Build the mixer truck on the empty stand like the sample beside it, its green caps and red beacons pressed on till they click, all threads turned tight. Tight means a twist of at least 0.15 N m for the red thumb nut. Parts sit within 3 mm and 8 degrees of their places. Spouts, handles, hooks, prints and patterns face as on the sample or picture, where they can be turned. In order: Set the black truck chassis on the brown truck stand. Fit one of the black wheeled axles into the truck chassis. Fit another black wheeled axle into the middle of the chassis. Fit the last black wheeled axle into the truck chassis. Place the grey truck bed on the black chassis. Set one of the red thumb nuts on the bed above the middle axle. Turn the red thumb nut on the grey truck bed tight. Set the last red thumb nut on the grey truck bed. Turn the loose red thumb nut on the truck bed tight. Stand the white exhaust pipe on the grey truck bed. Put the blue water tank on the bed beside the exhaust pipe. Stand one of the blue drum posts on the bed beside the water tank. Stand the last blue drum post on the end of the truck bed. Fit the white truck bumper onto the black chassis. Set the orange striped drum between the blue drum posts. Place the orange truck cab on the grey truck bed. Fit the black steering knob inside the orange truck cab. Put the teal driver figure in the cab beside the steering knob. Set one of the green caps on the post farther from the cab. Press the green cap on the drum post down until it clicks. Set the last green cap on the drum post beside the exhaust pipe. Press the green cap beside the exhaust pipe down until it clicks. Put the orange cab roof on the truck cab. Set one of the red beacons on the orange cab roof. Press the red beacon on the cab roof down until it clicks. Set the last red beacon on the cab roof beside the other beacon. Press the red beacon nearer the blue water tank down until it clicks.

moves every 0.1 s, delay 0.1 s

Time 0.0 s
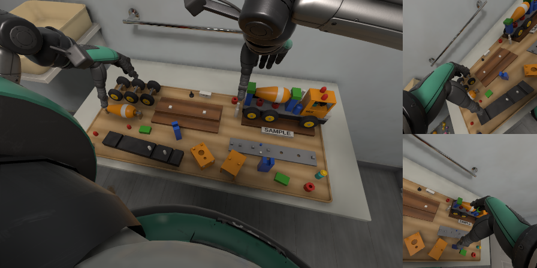C560 R526571326501600500543500590096t515488623i521606624m504606625r487607622l472604602e591530266 L444583334500600500457500410096t515512623i521394624m504394625r487393622l472396602e403586253 E526555

hold
R500503500e499512501 L500503500
R500510500e498534503 L500510500e502511501
R500520500e496554505 L500519500e504521502
R500528500499500500500e494564506 L500527502499500500500e506529503
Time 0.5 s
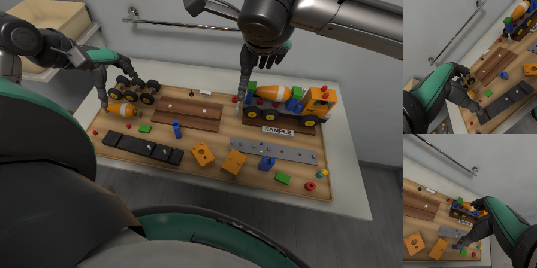C560 R526571325501600500543500590096t515488623i521606624m504606625r487607622l472604602e590538267 L444584334500600500457500410096t515512623i521394624m504394625r487393622l472396602e403587252 E526555

R500530501e492564505 L501532503498500501500e506528502
R500528500e491559504 L501534503497500501500e504525500
R500523499e491553503 L501531501498500501500e501522500
R499518499e489550505 L500526501498500501500e500521503
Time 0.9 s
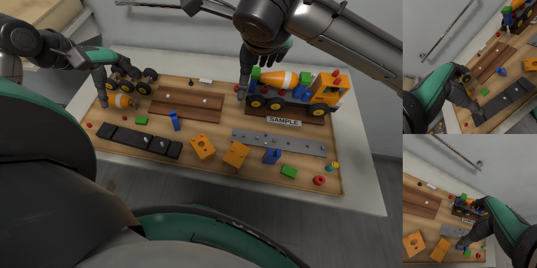C562 R524572322500600499543500590096t515488623i521606624m504606625r487607622l472604602e587547265 L442586331499600497457497410096t515512623i521394624m504394625r487393622l472396602e404586249 E526555

R499511499e490539506 L500517500e499518506
R499503499 L500506501e499510505
R500498500
hold
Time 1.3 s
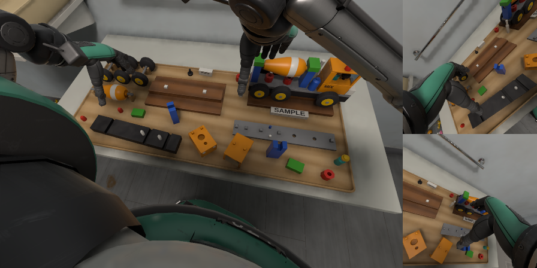C563 R523568320501600500543500590096t515488623i521606624m504606625r487607622l472604602e582555264 L441584329499600496457496410096t515512623i521394624m504394625r487393622l472396602e402585248 E526555

hold
hold
L502493500500503500500
L505485501500507500500
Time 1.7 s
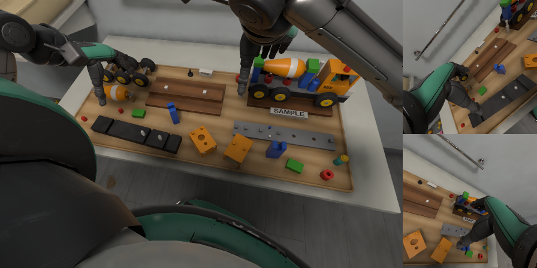C563 R523568320501600500543500590096t515488623i521606624m504606625r487607622l472604602e582555265 L441585329498600496457496410096t515512623i521394624m504394625r487393622l472396602e402585248 E526555

L516477503501514500500
L527476506501521499500
L538481507501526499500
L543488508502528498500
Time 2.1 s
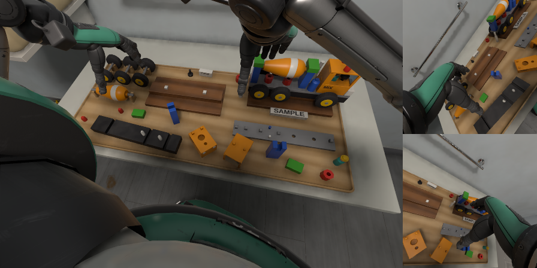C563 R523568320501600500543500590096t515488623i521606624m504606625r487607622l472604602e582555265 L449576331498600498438497422096t515512623i521394624m504394625r487393622l472396602e399582258 E526555

L542495507502525498500
L536498506501520498500
L528500505501514498500
L520500504500509499500
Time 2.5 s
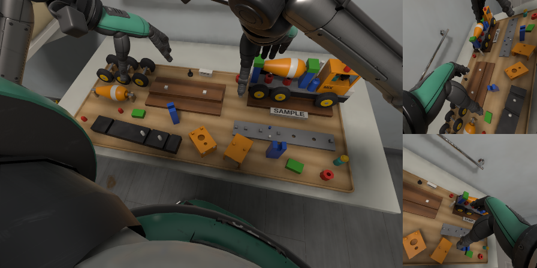C563 R523568320501600500543500590096t515488623i521606624m504606625r487607622l472604602e582555264 L465574334499600500415499447096t515512623i521394624m504394625r487393622l472396602e397575274 E526555

L511500502500504499500
hold
hold
hold
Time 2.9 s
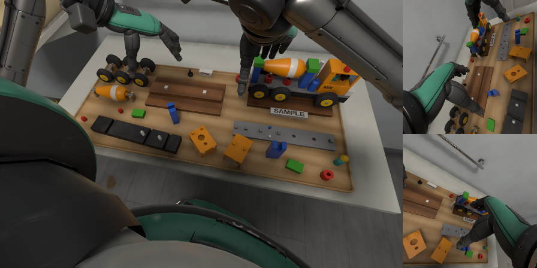C563 R523568320501600500543500590096t515488623i521606624m504606625r487607622l472604602e582555264 L468574334500600500414499450096t515512623i521394624m504394625r487393622l472396602e397573277 E526555

B500503502
B501511508
B502523517
B503536527
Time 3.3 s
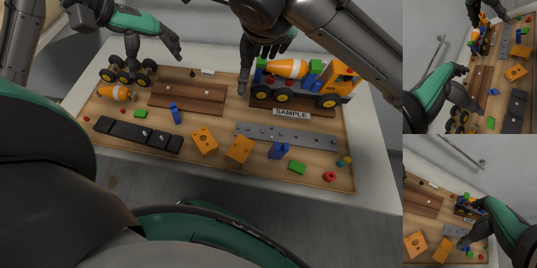C563 R522568320500600500543500590096t515488623i521606624m504606625r487607622l472604602e580555265 L468573335499600500414499450096t515512623i521394624m504394625r487393622l472396602e396574277 E526555

B503546534
B503553539
B503556541
B503556542
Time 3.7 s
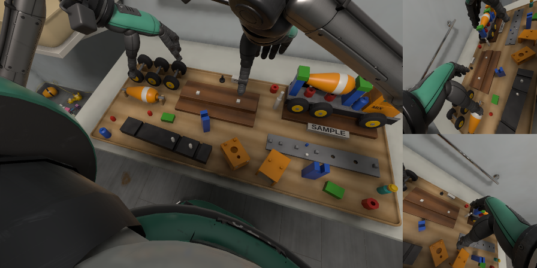C563 R523569320501600500543500590096t515488623i521606624m504606625r487607622l472604602e585555261 L468574334500600500414500450096t515512623i521394624m504394625r487393622l472396602e401573276 E526555

B503553539
B503546535
B502537527
B502525519
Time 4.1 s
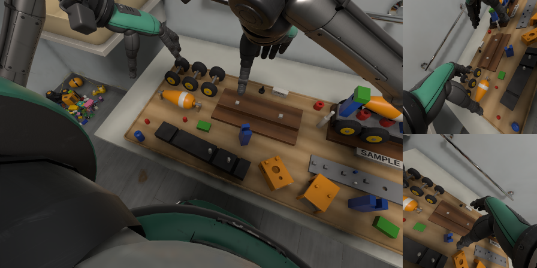C563 R523569320501600499543500590096t515488623i521606624m504606625r487607622l472604602e583555264 L468574334500600500414500450096t515512623i521394624m504394625r487393622l472396602e398574276 E526555

B501512509
hold
L504499498
hold
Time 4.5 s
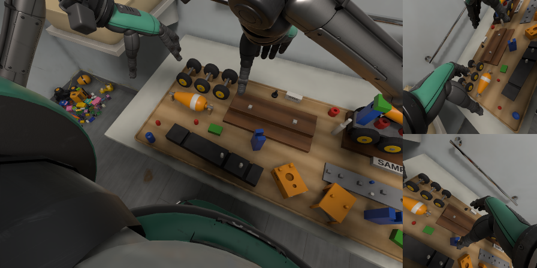C563 R523568320501600500543500590096t515488623i521606624m504606625r487607622l472604602e582555264 L468574334500600500414500450096t515512623i521394624m504394625r487393622l472396602e397574276 E526555

hold
hold
E494497
E473487
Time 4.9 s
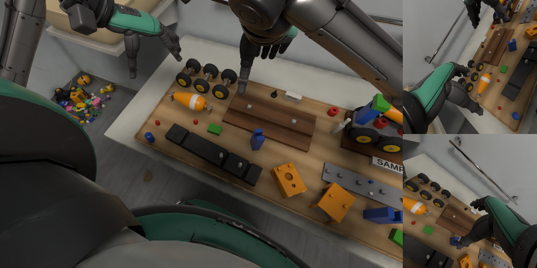C563 R523568320501600500543500590096t515488623i521606624m504606625r487607622l472604602e582555264 L468574334500600500414500449096t515512623i521394624m504394625r487393622l472396602e397574276 E526555

E442473
E415460
E405456
E419462
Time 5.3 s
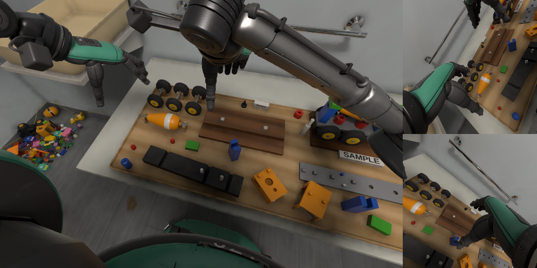C558 R502570321501600500522500598096t515488623i521606624m504606625r487607622l472604602e572557280 L445576323500600500427500432096t515512623i521394624m504394625r487393622l472396602e389576251 E513549

hold
hold
hold
hold
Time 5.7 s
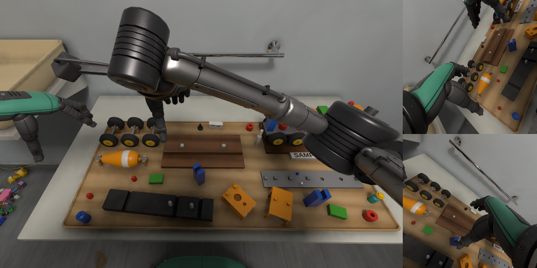C552 R481573318501600500500500600096t515488623i521606624m504606625r487607622l472604602e558559293 L426578307500600500444500417096t515512623i521394624m504394625r487393622l472396602e387578224 E500543

hold
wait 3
L503498503500501500500
L507497509501504499500
L511494515501506499500
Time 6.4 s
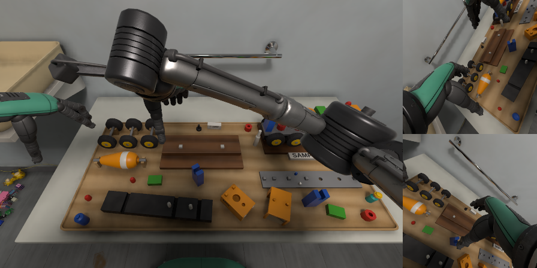C552 R481573318501600500499500600096t515488623i521606624m504606625r487607622l472604602e558559293 L427577308500600500442500418096t515512623i521394624m504394625r487393622l472396602e386577226 E500543

L514493521501508499500
L514491525501508499500e488476526
L511491526500507499500e487471524
L505491526500505500500e487467521
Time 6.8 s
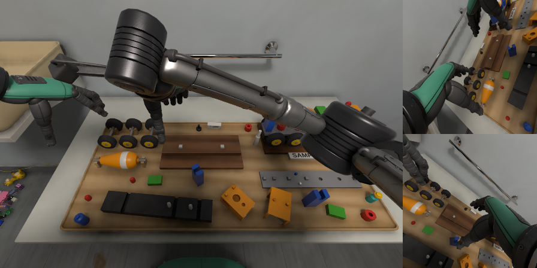C552 R481573317501600500499500600096t515488623i521606624m504606625r487607622l472604602e558559293 L431574317501600500434501425096t515512623i521394624m504394625r487393622l472396602e381568235 E500543

L499492526e488466517
L492493524500500500500e489467511
L486493521500498500500e491470506
L484494516500497500500e493475502
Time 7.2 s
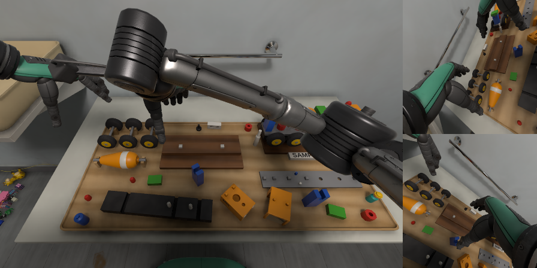C552 R481573317501600500499500600096t515488623i521606624m504606625r487607622l472604602e558559293 L428571327500600499433500425096t515512623i521394624m504394625r487393622l472396602e377555241 E500543

L486496511501497500500e495482499
L491497506501497501500e497489499
Le499495499
L500500501500500500500
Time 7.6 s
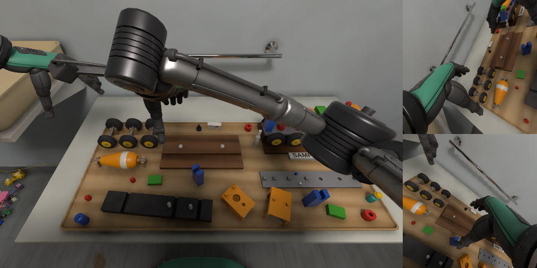C552 R481573317501600500499500600096t515488623i521606624m504606625r487607622l472604602e558559293 L424570330500600500436500423096t515512623i521394624m504394625r487393622l472396602e376550241 E500543

L501500500
hold
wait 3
L501499500
hold
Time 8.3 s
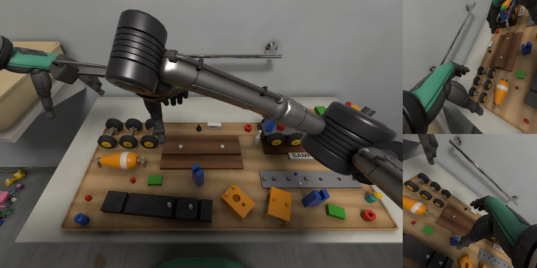C552 R481573318501600500499500600096t515488623i521606624m504606625r487607622l472604602e558559293 L424571330500600500436500423096t515512623i521394624m504394625r487393622l472396602e376550241 E500543

hold
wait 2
Li501500500r500511501l500502501
Li502500500m501500500r500542494l502524507
Lm502500500r502564467l506554496
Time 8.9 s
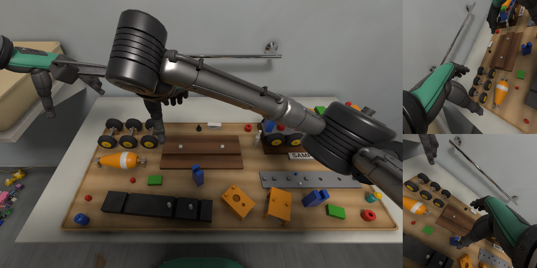C552 R481573318501600500499500600096t515488623i521606624m504606625r487607622l472604602e558559293 L425570330500600500436500423096t515512623i522395624m504394625r487409622l472402605e376550241 E500543

Li502500500r503552448l507562468
Lr502523454l504539454
Lr501503475l502512463
Ll500499483
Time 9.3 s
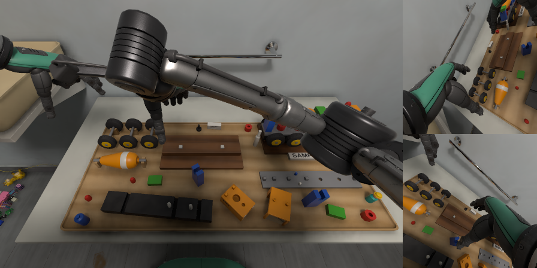C552 R481573318501600500499500600096t515488623i521606624m504606625r487607622l472604602e558559293 L425570330500600500436500423096t515512623i524395624m506394625r490460571l478462570e376550241 E500543

Li500502501r500500497
R506500500500499500500e508498501 L503503496500503500500t500494501i500509501m500506500l500500497
R515502501500497500500e522493501 L509509491500509500500t500489501i500514501m500512500r500500499
R529504502500494500500e542487499 L515517485500518500500t500489501m500512500
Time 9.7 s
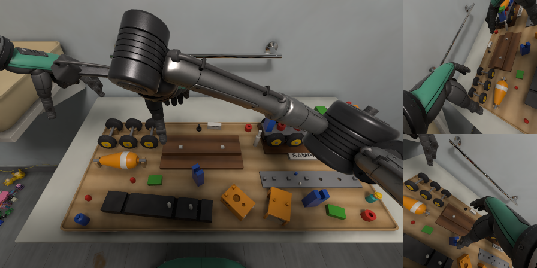C552 R483573318501600500498500600096t515488623i521606624m504606625r487607622l472604602e562558293 L426572329500600500432500427090t515507624i524404626m506400625r490459566l478461560e376550240 E500543

R543506503500490500500e558488492 L521522481500527500500t500494500i500503499m500505500
R552508503500487501500e568496482 L523525478500532500500t500497500i500499500
R556509503500485501500 L524525479500534500500t500486501i499507501m500507500r500500499l501500499
R556508503500483500500 L522524480500534500500t500497500i500501500m500503500r500501500l501500500
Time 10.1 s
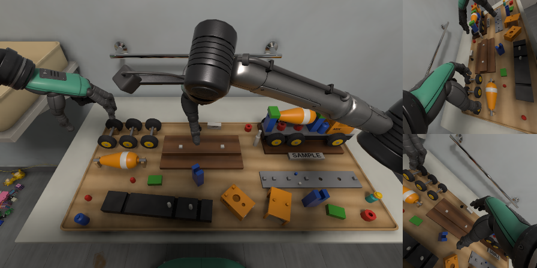C552 R502576319500600500481500598096t515488623i521606624m504606625r487607622l472604602e587556287 L435582321500600500408500460076t515498625i524408626m506406625r490460566l478461559e377555241 E500543

R556508503500482500500 L520522481500535499500t500490500i500505500m500505500r500500499
R557509504500481500500 L518521482500535499500t500505499i500497499m500499500r500500501
R557509504500481501500 L519520482499535500500i500498500
R558509504500481501500 L518520483500535501500t500506500
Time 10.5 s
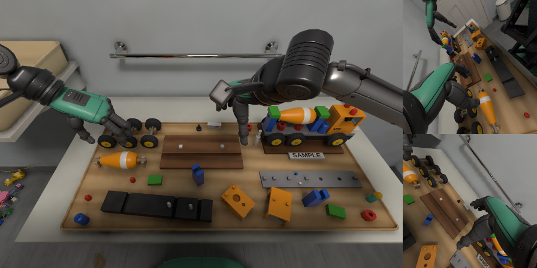C552 R521579320501600501459500591096t515488623i521606624m504606625r487607622l472604602e606555273 L442589314500600500400500501068t515493624i524411625m506410625r490460566l479461559e381562246 E500543

R558509503500480500500 L518520483500535500500
R558509503501481500500 L518520484500534500500
R557508503501481500500 L518519483500534500500
R557509504501482500500 L518519483500535500500e515505519
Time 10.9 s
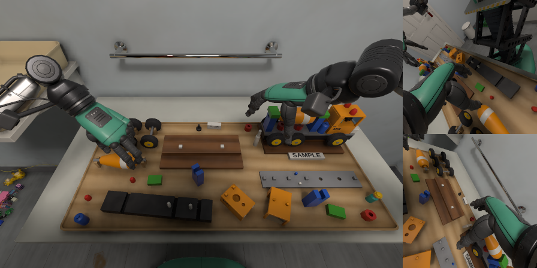C552 R544583321500600501436500577096t515488623i521606624m504606625r487607622l472604602e623548251 L449598308500600500412500548074t515498624i524409626m506409625r490460566l479461559e388569253 E500543

R557509504500483500500 L518520483500535500500e511496521
R553509503500485499500 L519521483500534500500e508490522
R548508502500488499500 L520522482500534500500e510489523
R538506501500491500500 L520523481500534500500e512489524
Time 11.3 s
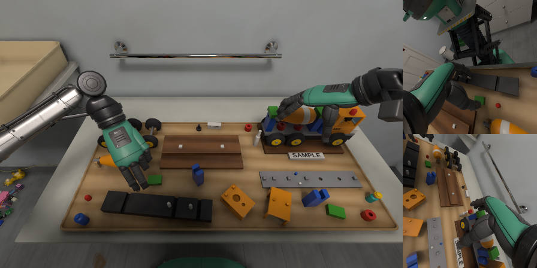C552 R568587322500600501419500559096t515488623i521606624m504606625r487607622l472604602e628538237 L458608300500600500450500587074t515498625i524409626m506409625r490460566l479461559e394568264 E500543

R528504500500494500500 L521525480500535500500e515490525
R516503500500496499500 L520528480499533500500e518496523
R506501500 L519528482500530500500e520499520
L514527486500522500500e517501514
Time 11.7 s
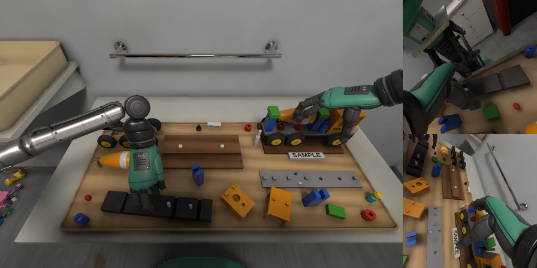C552 R576588323500600501415500553096t515488623i521606624m504606625r487607622l472604602e628537235 L466618292499600500494500600074t515498625i524409626m506409625r490460566l479461559e401565273 E500543

L508523492500514500500
L503516496500506500500
hold
hold
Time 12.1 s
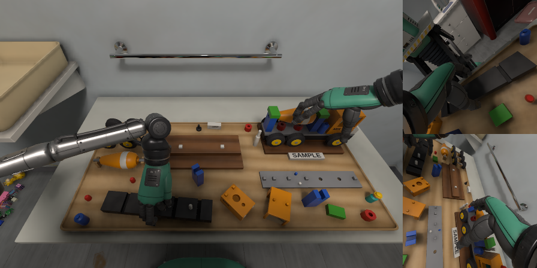C552 R575588323500600501415500553096t515488623i521606624m504606625r487607622l472604602e628537235 L468626290499600500507500600074t515498625i524409626m506409625r490460566l479461559e404567275 E500543

R500500500
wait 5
L501505500500501499500
L501510499
L501513499
